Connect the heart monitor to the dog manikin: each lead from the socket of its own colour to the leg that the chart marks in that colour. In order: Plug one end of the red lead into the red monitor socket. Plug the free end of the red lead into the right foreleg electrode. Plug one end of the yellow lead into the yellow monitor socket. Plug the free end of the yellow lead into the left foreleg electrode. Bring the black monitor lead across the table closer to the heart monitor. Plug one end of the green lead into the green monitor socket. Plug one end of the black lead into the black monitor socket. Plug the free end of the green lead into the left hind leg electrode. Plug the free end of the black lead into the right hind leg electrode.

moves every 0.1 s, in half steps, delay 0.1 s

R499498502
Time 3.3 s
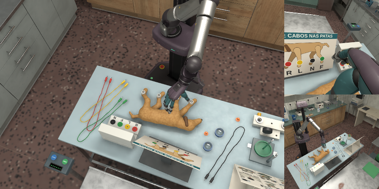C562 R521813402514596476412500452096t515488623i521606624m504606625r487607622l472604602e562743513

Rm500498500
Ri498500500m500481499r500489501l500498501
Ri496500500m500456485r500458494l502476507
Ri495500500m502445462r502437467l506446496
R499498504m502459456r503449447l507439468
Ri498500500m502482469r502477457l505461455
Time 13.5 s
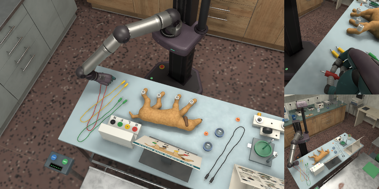C562 R415883490512591539596500471002t518534606i519556607m506545563r490543556l478542551e448788503

R521456458510488530500i502491494
R523464459514486537500t500507497i502489494
R522474461514486544500
R520480462514484546500
R520482462511484547500t500508496e589448447
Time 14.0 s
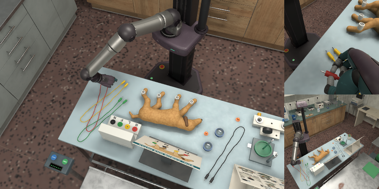C562 R417876483488588546595523480002t518534606i519556608m506545563r490543556l478542551e461775494

R520486462509482548500t500510495i503487492e590454449
R522486461505482547500t500512493i503485490
R521488463500480548500t500511494i503486490
R522488461497478547500t500508496i503489493
R521490463493476546500t500507496
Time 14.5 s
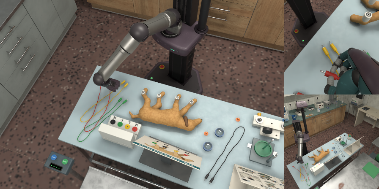C562 R420873475455576547584554493001t518534606i519556608m506545563r490543556l478542551e479765486

R522490461489476545500
R522492461486476542500t500509496i503488492
R524492459482474541500t500508496
R524492459477472537500t500509496
R524492459471472533500t500507497i503489493
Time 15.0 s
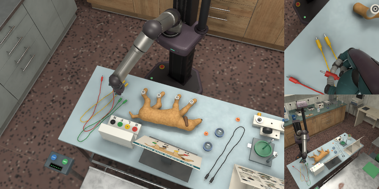C562 R423871466428562531565576500001t518534606i519556608m506545563r490543556l478542551e495758483

R525492457468472530500
R525494457464474525500
R525494457461474520500
R525494457457474512500
R524494459457474506500t500508496i503488492
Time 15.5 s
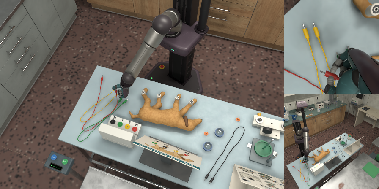C562 R427870456414551503550586491002t518534606i519556608m506545563r490543556l478542551e504751487

R524492459454476501500t500507497i503489493
R524492459453478497500
R524492459453480490500t500509496i503487491
R524490461454480486500t500511495i503486490
R522488461455480483500t501513493i504484488
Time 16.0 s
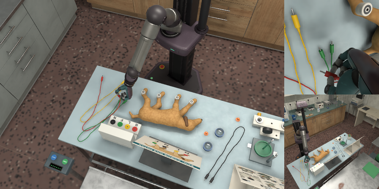C562 R433869446416548475554580473002t518534607i519555608m506545563r490543556l478542551e490745499

R522486461456480481500t501515492i504483487
R521484458457480477500t501517491i504482485
R521482458458480473500t501517490i505481484
R520480460459480469500
R518480459461480470500
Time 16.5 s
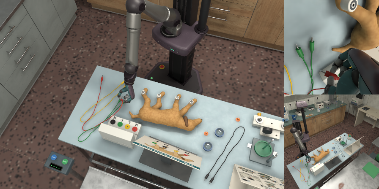C562 R438867437428549451569561460001t518534606i519555608m506545563r490543556l478542551e461750521

R516478459462478468500
R516478459464476466500
R516478459466474467500
R514476458468474468500e411698611
R515478456470470468500e435704585
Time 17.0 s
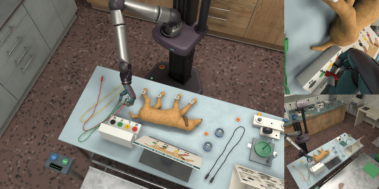C562 R443863428448548429585534461001t518534606i519555608m506545563r490543556l478542551e437779547

R517478455474468469500e458698558
R520478454476464470500e475688528
R520478454477462470500t501515493i504482486e490666497
R520480452479460473500t500510495i503486489m500500499e501644469
R521482450481458478500t500506498i503489492r500501499l500500499e508618446
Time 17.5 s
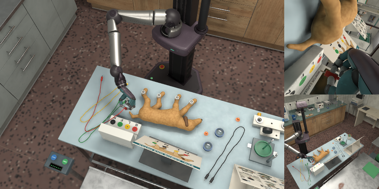C562 R447859418476543413597509478001t517534606i519555608m506545563r490543556l478542551e432814552

R524484447482454482500e512592424
R525486443486452485500e517570407
R528488440486452490500m500500501l501500501e520546389
R529492438487452494500
R530504434488452499500
